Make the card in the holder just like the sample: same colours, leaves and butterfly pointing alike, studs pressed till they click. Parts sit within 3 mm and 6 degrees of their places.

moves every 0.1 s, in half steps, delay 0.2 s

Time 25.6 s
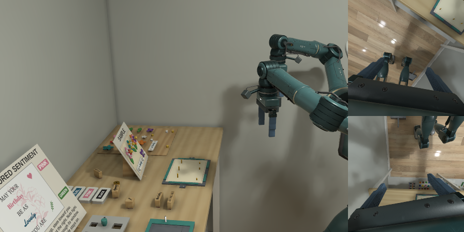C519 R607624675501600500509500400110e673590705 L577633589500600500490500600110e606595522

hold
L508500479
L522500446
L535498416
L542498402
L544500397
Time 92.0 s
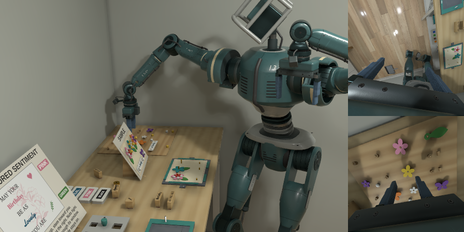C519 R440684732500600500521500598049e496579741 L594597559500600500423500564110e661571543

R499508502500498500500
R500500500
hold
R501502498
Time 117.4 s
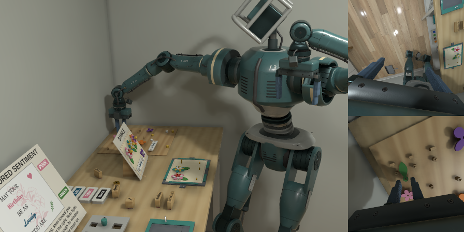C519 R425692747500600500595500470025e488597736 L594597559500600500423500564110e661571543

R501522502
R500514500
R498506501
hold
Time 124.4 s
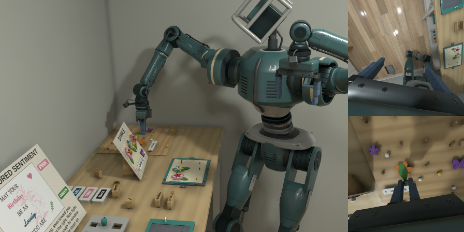C519 R459681711500600500506500600014e499568739 L594597559500600500423500564110e661571543

R522502460500462500500
R522502460500462500500
R522502462499460498500
R522500462501460498500
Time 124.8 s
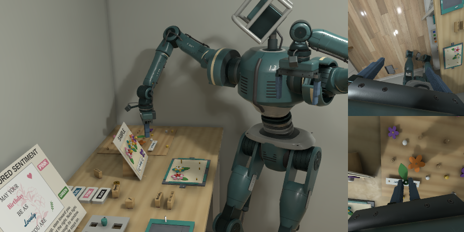C519 R463681703500600500477500597014e498567738 L594597559500600500423500564110e661571543

R520500463502462499500
R522500462500462500500
R522502462500462500500
R522502462500462500500
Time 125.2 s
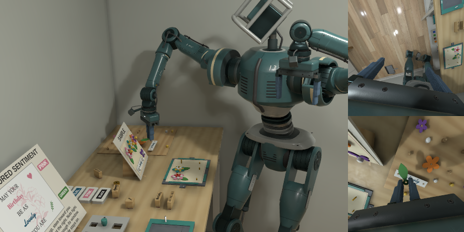C519 R468681695500600500449500586014e496569737 L594597559500600500423500564110e661571543

R525502464499460498500
R525500464499460498500
R524500462500462500500
R525502464500462500500
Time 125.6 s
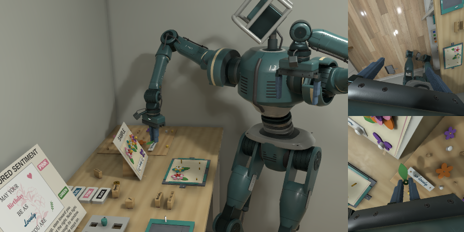C519 R472681688500600500429500571014e495572737 L594597559500600500423500564110e661571543

R525502465502460499500
R525500465502460499500
R527500463499462498500
R527502465499462498500
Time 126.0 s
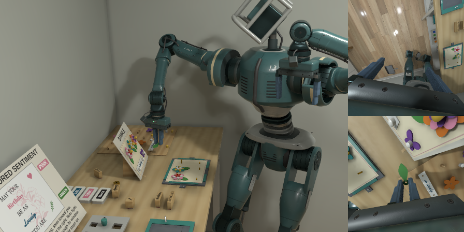C519 R478681680500600500410500544014e492576736 L594597559500600500423500564110e661571543

R527502465500460500500
R528500467500462500500
R530500466499462498500
R530502468499460498500
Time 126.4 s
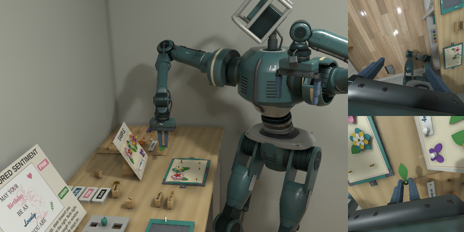C519 R484681672500600500401500516014e490583736 L594597559500600500423500564110e661571543

R530502468500460500500
R533502470500462500500
R531502472502462499500
R531502472502460499500
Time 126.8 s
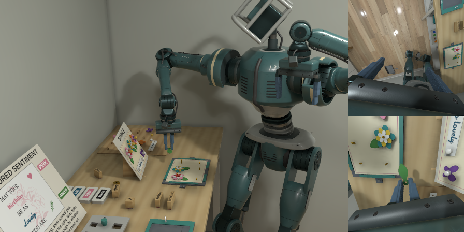C519 R490681666500600500401500487014e488592735 L594597559500600500423500564110e661571543

R530502474500460500500
R527504478499460498500
R525506478499462498500
R521506479500462500500e495536483
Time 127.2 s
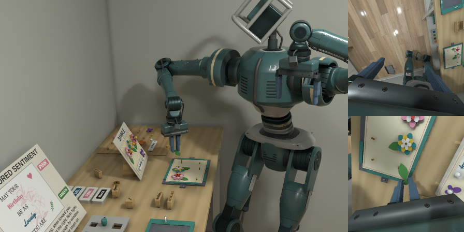C519 R496681661500600500407500463014e486604732 L594597559500600500423500564110e661571543

R520508484500460500500
R517510487500462500500
R514518490500472500500
R508522493500482500500
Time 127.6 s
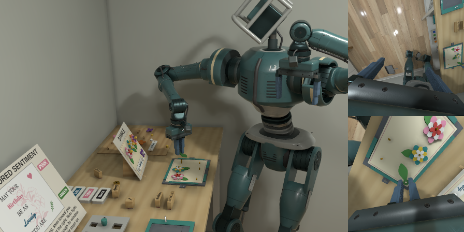C519 R501683656500600500424500435014e486612729 L594597559500600500423500564110e661571543

R503516497
hold
hold
hold
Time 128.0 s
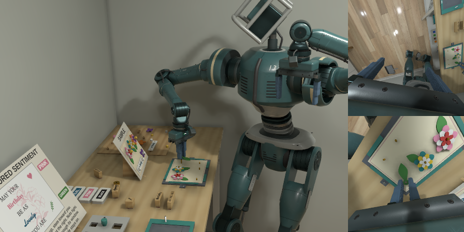C519 R503686655500600500432500427014e486616728 L594597559500600500423500564110e661571543

R500506500
R498512501
R499518502
R501520502
R500522500
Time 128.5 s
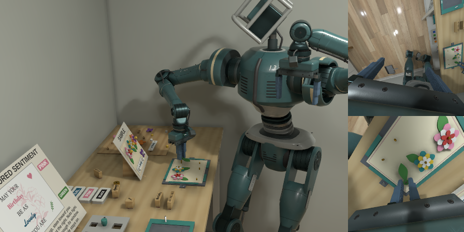C519 R502688655500600500432500427014e486617727 L594597559500600500423500564110e661571543

R499520498
R500514500
R500508500500498500510
R500504500500498500507
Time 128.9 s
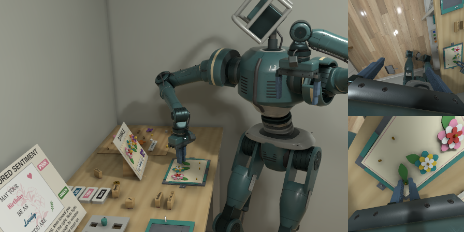C519 R503692655500600500432500427014e486619727 L594597559500600500423500564110e661571543

R500500500
hold
hold
hold
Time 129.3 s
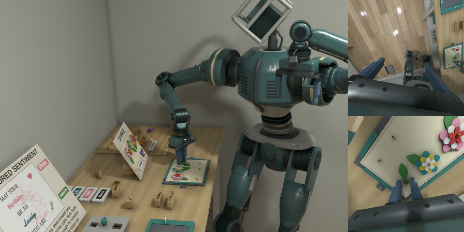C519 R503693655500600500432500426021e487620727 L594597559500600500423500564110e661571543

R500484500
R499466502500498500540
R491452511500488500500
R478450523500476500500
R462462542502468499500
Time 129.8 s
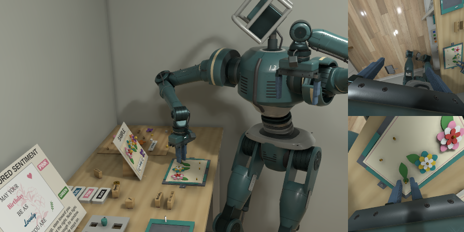C519 R503689656500600500433500426022e486617728 L594597559500600500423500564110e661571543

R450478556501464498500
R444490564499464498500
R441496568500466500500
R441496568500466500500
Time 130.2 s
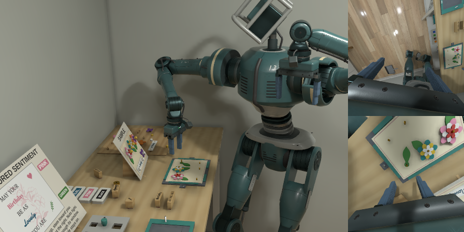C519 R495681664500600500451500413058e487599734 L594597559500600500423500564110e661571543

R441496568500464500500
R443498567500464500500
R443498567501464502500
R443498567501464502500
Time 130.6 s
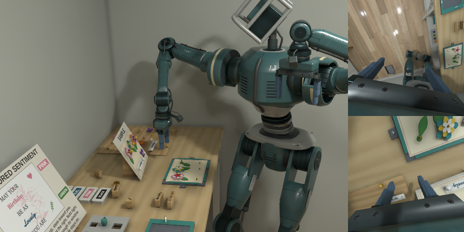C519 R483681678500600500475500403061e492579736 L594597559500600500423500564110e661571543

R443498567500464500500
R444498566502464499500
R444500566502464499500
R446502564500464500500
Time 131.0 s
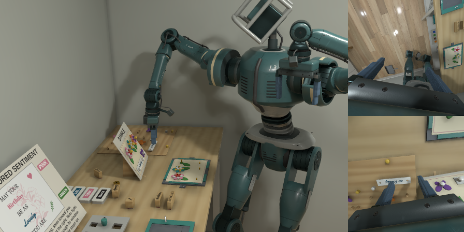C519 R471681692500600500501500400061e495570736 L594597559500600500423500564110e661571543

R449506559500464500500
R456514550502462499500
R468522541502464499500
R480528525501474502500
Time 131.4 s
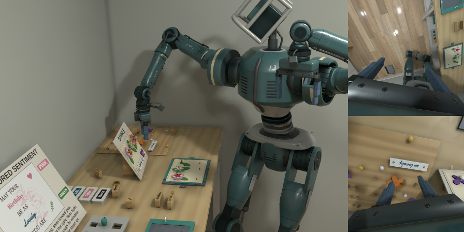C519 R459682705500600500527499404061e497570738 L594597559500600500423500564110e661571543

R491528511501486502500
R497518503
R501506502502498499500
R500500500
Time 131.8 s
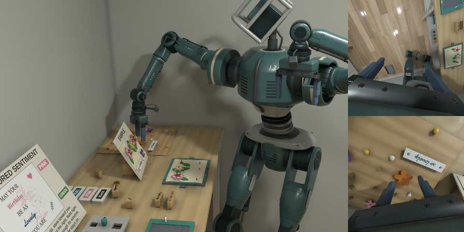C519 R454687711500600500545500410061e495574739 L594597559500600500423500564110e661571543

hold
R500502500
R499514502
R495524506
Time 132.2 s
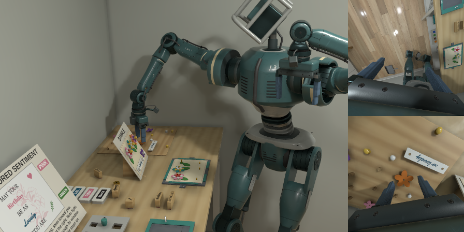C519 R454688711500600500545500411061e495575738 L594597559500600500423500564110e661571543

R497522505
R499516502
hold
R500502500
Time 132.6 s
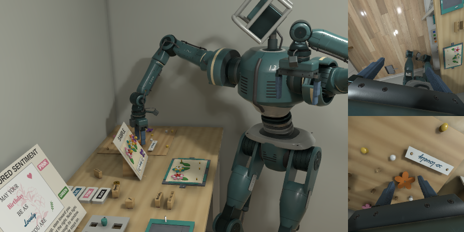C519 R453692712500600500545500411061e494578738 L594597559500600500423500564110e661571543

hold
R500500500500500500485
hold
hold
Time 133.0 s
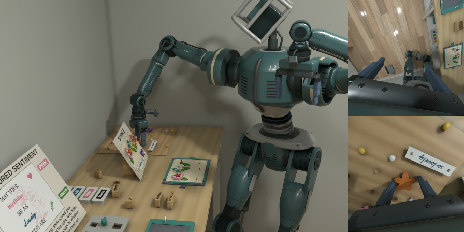C519 R453693712500600500545500411061e493579738 L594597559500600500423500564110e661571543

hold
hold
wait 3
R500484500
R503466495500498500500
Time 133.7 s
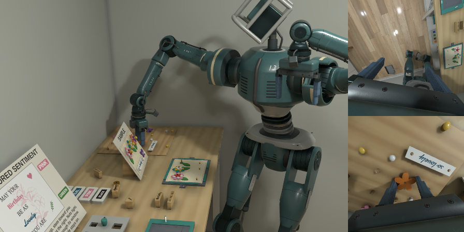C519 R453693712500600500545500411050e493579738 L594597559500600500423500564110e661571543

R512450478500490500500
R526448455500482500500
R540462430500478500500
R551484410499476498500
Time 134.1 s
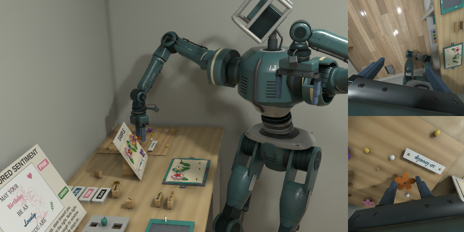C519 R455685709500600500550500413050e495574738 L594597559500600500423500564110e661571543

R555496405499476498500
R560502405499476498500
R567502407499476498500
R572502410499476498500
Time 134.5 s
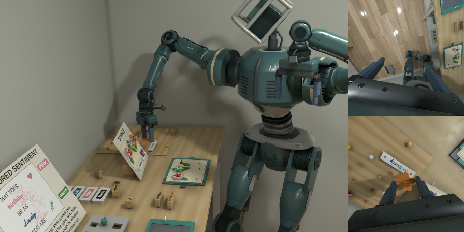C519 R466681691500600501564500423050e495572737 L594597559500600500423500564110e661571543

R577502415500476500500
R581504420500476500500
R584504425499476498500
R586506431499476498500
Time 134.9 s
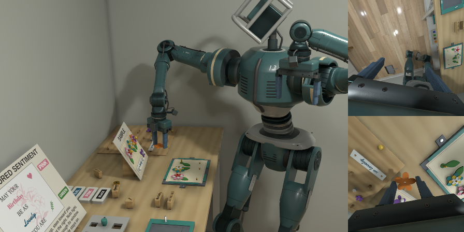C519 R480681674500600501575500434050e490583736 L594597559500600500423500564110e661571543

R576508440499476498500
R564514450500476500500e492602465
R544524466500482500500
R526528482500488500500
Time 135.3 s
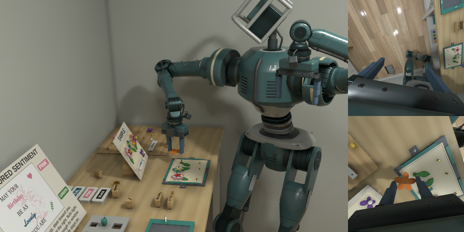C519 R498682659500600500587500450050e486606732 L594597559500600500423500564110e661571543

R511520495
hold
hold
hold
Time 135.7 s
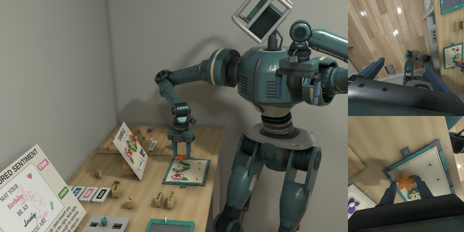C519 R503686655500600500590500457050e486617727 L594597559500600500423500564110e661571543

R500506500
R500512500
R500516500
R501518502
R501518502
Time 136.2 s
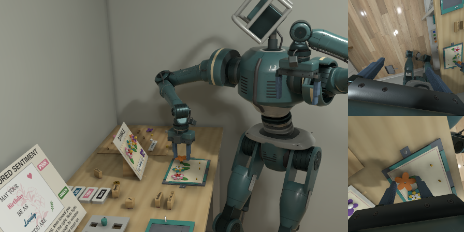C519 R503688655500600500590500456050e486618727 L594597559500600500423500564110e661571543

R500516500
R500512500
R500508500500500500510
R500502500500500500507
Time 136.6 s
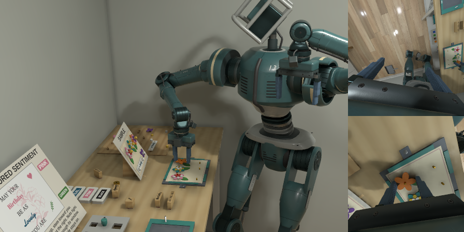C519 R503691655500600500590500456050e487620727 L594597559500600500423500564110e661571543

hold
hold
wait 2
R500484500
R496466501500502500491
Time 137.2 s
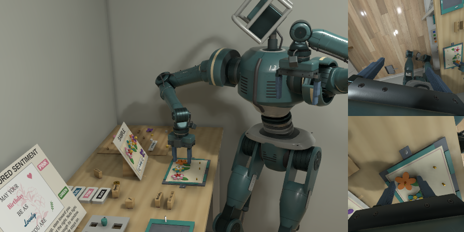C519 R503692655500600500590500456057e487620727 L594597559500600500423500564110e661571543

R482452516500512500500
R465450535500522500500
R445464554500528500500
R430482568500532500500
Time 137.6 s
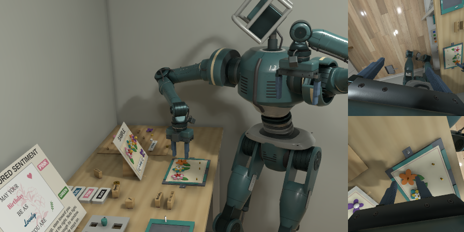C519 R501684657500600500587500451048e486615729 L594597559500600500423500564110e661571543

R423492577500532500500
R421494578498532501500
R423496577499530502500
R425498576501530502500
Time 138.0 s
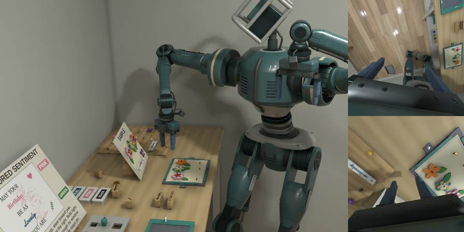C519 R486681672500600500574500433048e489588735 L594597559500600500423500564110e661571543

R424498576500530500500
R423498577500530500500
R423498577501530502500
R425498578501532502500
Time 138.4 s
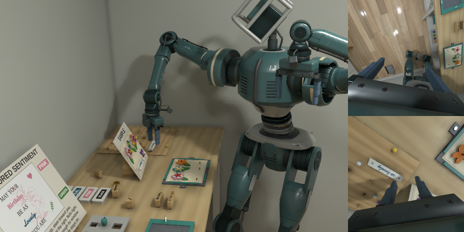C519 R470681688501600500558499418048e493573736 L594597559500600500423500564110e661571543

R425498578500530500500
R426498576500530500500
R425500576501530502500
R426500576501530502500
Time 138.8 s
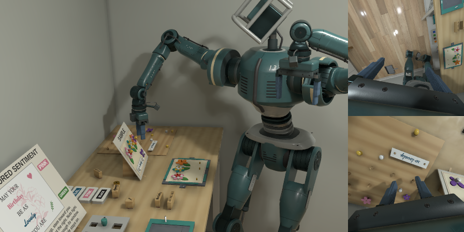C519 R453681704501600500538500407048e495572737 L594597559500600500423500564110e661571543

R426498576500530500500
R426500576500530500500
R426502574501530502500
R428504573502530501500
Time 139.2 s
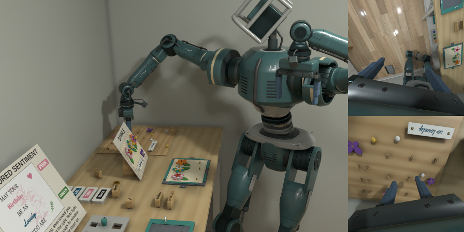C519 R437681720501600499516499401048e494577738 L594597559500600500423500564110e661571543

R437514562502530501500
R451524548501530502500
R471532529501522502500
R486534515501514502500
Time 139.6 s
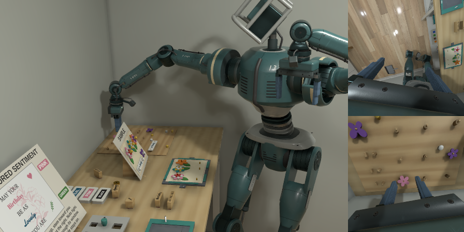C519 R423683734501600500494500400048e490589737 L594597559500600500423500564110e661571543

R495522504
R498508501
R500500500
hold
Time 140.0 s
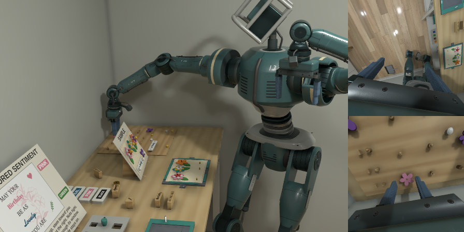C519 R420689737500600499485499401048e487599734 L594597559500600500423500564110e661571543

R500502500
R500512500
R499522498
R499522498
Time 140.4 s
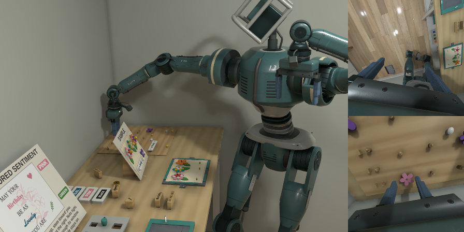C519 R420689737500600500485500401048e487599734 L594597559500600500423500564110e661571543

R498516501
hold
hold
hold
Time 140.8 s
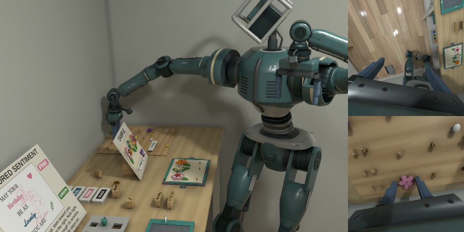C519 R420693737500600500485500401048e487602733 L594597559500600500423500564110e661571543

R499500498500500500486
hold
R500502500
hold
hold
